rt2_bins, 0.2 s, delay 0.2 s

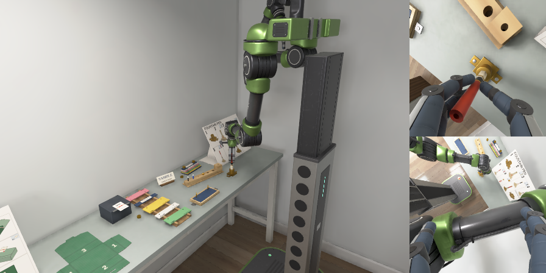R 246 -234 1629, 10 8 -99, 89 -45 5, 126, tips 0 -75 146, 12 74 147, -12 74 147. L 430 -72 921, -13 21 -97, 52 -81 -25, 5, tips 0 11 146, 12 -13 147, -12 -10 147. Base. Camera -557 1335 1723, 61 -71 -35, -76 -65 -3

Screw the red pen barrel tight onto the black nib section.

0 128 128 128 128 128 128 0 128 128 128 128 128 128 128 128 128 127 129 128 128 128 49 255 128 127 128 128 129 128 128 129 128 128 128 128
